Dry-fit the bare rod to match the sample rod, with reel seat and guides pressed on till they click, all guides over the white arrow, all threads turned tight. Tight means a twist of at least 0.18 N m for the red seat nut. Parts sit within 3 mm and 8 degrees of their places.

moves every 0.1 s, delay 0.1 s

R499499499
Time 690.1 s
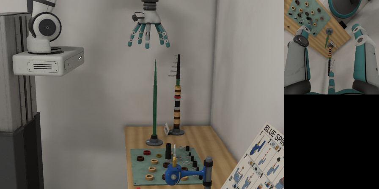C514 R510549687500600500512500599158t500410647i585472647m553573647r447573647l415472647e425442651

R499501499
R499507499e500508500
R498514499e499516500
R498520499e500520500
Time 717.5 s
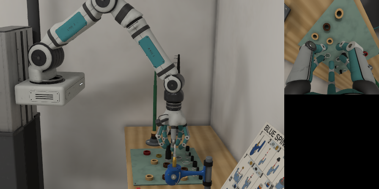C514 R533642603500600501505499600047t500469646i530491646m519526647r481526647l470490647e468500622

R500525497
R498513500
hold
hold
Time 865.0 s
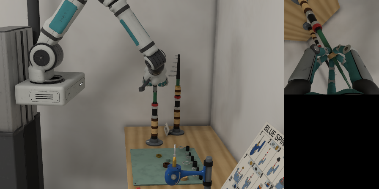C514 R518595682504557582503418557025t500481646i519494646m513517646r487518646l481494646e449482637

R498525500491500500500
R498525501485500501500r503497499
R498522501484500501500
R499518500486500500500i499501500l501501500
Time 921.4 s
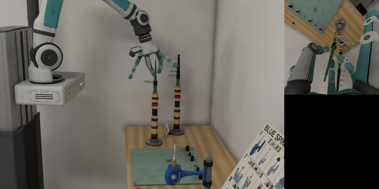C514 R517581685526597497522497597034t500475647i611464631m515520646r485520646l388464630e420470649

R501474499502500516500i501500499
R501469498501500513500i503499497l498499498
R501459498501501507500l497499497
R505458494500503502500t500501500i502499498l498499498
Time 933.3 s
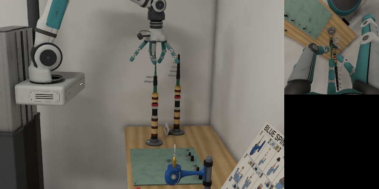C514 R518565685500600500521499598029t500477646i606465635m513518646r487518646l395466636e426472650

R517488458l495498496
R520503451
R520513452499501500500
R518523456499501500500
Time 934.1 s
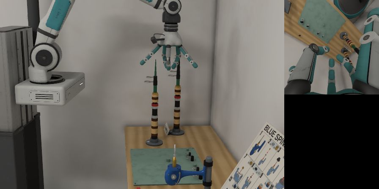C514 R532571651499600500522500598030t500477647i613463629m513518646r487519647l387463629e436475643

R514535462
R514535462
R514535463
R515535463
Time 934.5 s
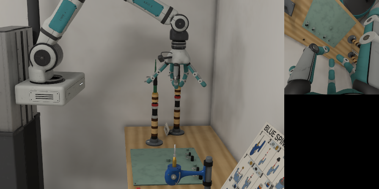C514 R539587634499600501523499597030t500477647i613463629m513518646r487519647l387463629e447481639

R515535462499501499500
R515535462
R515535463
R514535463
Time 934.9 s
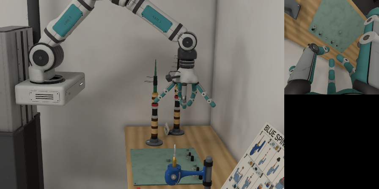C514 R546603618500600500523500597030t500477647i613463629m513518646r487519647l387463629e459489632

R514534463500501500500
R515534463
R515535463
R514538465
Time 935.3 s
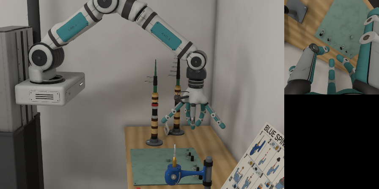C514 R553619601499600501524500597030t500477647i613463629m513518646r487519647l387463629e470502623

R512541470
R508544479
R504545488
R501537495
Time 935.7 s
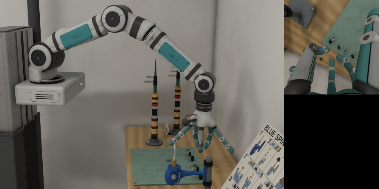C514 R559638588499600501524499597030t500477647i613463629m513518646r487519647l387463629e479519615

R500527499
R499513501
R499503501
hold
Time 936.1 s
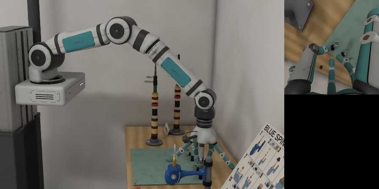C514 R559651587499600501524500597030t500477647i613463629m513518646r487519647l387463629e482528614

hold
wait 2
R500499501
hold
R499499500
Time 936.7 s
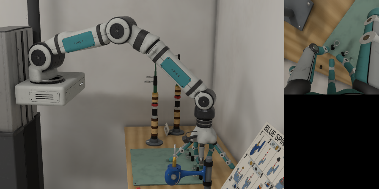C514 R560651587500600500524500597030t500477647i613463629m513518646r487519647l387463629e482528614

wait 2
R499506501
R498513503
R498518503
R498520502t500502500m499499500r501498500
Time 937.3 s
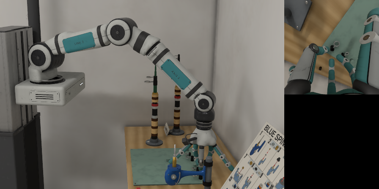C514 R560654588499600500524500597030t500477647i613463629m513518646r487519647l387463629e482529614

R498520501t500505500m497496500r503495500
R499515500t500508500m495494500r505493500
R499508500t500508500m494492500r504495499
Rm497496500r504495499
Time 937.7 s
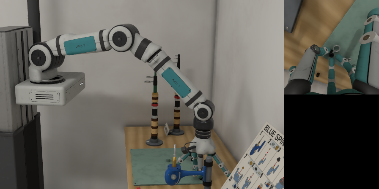C514 R559662588499600500524500597021t500482647i613463629m511515647r489515647l387463629e484535613

Rt500504500m497496500r503496500
R499497500t500503498m499498498r502497498
R499491500t500505497i496501503m498496497r503496497l504501503
R499485500t500505496i494502506m498497497l506502506
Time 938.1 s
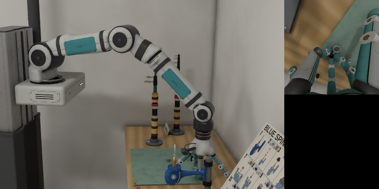C514 R559663588499600500524500597012t500486647i613463629m508511647r492512647l387463629e484536613

R499480500t500506497i494502505m497496498r504495498l506502505
R500475500i494502505l506502505
R499466500t500505498i494502505m497497499r503495498l506502505
R499456499t500504499i495502504m497498499r502496498l506502504
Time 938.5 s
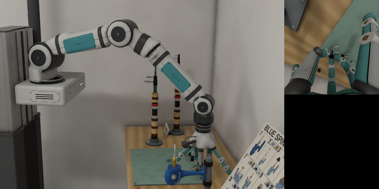C514 R559654588500600500524500597011t500487646i606465635m508510646r492511647l394465635e483529614

R499449499t500504498i498501501l502501502
R499447500500501500500t500505498i501500499r503496497
R499446500t500505497i500501500m497497498r503495497l501500500
R499446500t500506497i497501502r504495497l499500499
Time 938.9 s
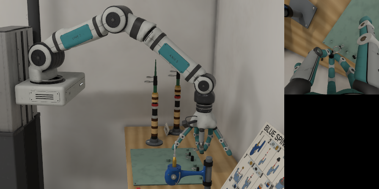C514 R559633588500600500525500597011t500487647i602467638m508511647r492511647l398467638e477516616

R499447500i495501503
R499447500i496501503m497496497l497499498
R499446500i496501502r504494496
R499446499
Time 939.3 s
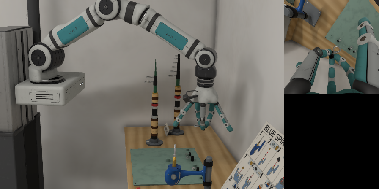C514 R559610588500600500525500597011t500487647i598468640m508511647r492511647l401468640e471505618

R500446499
R499447500i498501501m497497498
R499447500
R499447500
